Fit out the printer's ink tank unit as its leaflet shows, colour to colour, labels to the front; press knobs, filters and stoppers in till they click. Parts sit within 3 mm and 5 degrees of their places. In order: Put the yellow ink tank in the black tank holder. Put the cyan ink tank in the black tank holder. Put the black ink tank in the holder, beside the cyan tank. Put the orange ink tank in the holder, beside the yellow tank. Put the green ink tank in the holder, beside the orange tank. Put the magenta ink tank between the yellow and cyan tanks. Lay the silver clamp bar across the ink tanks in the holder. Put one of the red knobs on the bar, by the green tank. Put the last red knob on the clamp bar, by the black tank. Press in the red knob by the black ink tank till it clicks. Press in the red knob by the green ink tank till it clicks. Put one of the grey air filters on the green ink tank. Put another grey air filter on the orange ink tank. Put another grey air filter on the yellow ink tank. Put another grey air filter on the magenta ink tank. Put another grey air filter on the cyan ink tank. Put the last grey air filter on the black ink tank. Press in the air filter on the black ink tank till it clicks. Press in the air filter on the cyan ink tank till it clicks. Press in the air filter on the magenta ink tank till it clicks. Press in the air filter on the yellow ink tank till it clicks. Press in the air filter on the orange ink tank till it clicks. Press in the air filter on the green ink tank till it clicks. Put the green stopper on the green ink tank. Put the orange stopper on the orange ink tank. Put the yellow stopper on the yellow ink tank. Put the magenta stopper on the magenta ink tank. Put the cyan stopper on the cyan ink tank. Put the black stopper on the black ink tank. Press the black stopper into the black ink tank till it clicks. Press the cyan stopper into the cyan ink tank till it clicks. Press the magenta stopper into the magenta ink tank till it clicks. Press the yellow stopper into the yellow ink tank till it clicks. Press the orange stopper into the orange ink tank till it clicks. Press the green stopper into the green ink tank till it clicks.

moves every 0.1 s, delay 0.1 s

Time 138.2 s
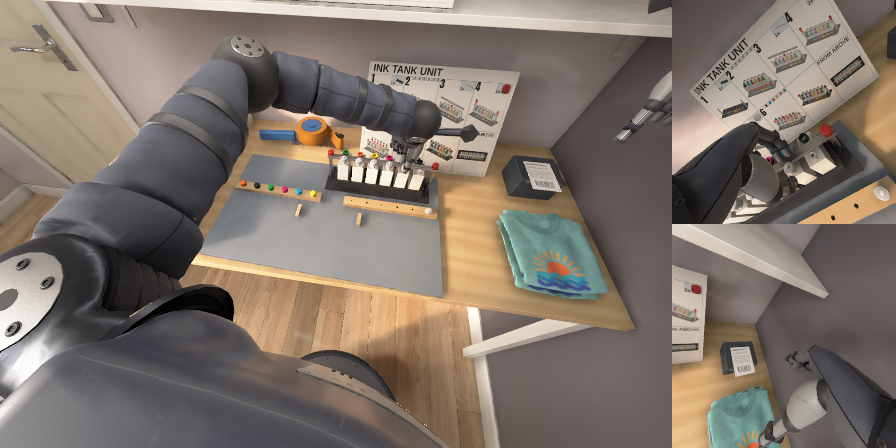C556 R629566347500600500582500557096t515488623i521606624m504606625r487607622l472604602e618538255 L546618382500600500480500402028t514475625i524432625m506432625r490459564l478461558e465544346 E527556

L526501471r500501501e522498494
L531514466l501500501e529506492
L529527467e531516491
L524537472e529522489
L517542480e524525490
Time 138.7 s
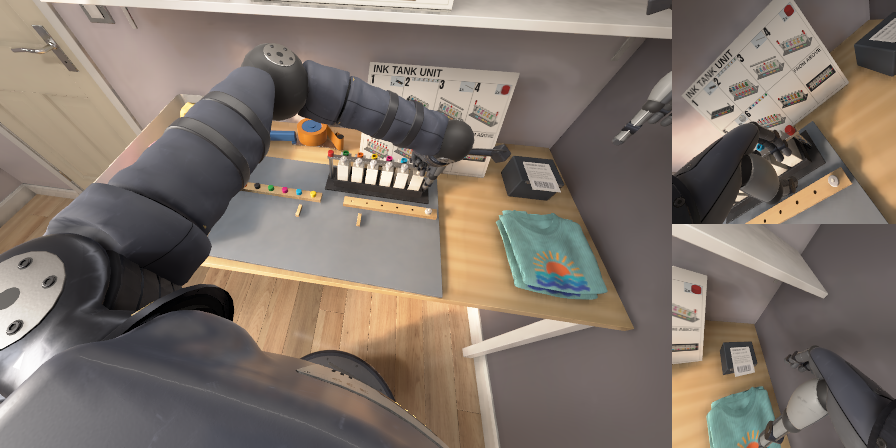C555 R629567348500600500582500557096t515488623i521606624m504606625r487607622l472604602e618538255 L559622367500600500480500402029t514475625i524431625m506431625r490460566l479461559e477546342 E527556

L511540487e519525491
L506533493
L503525496
L501516498
L500509500
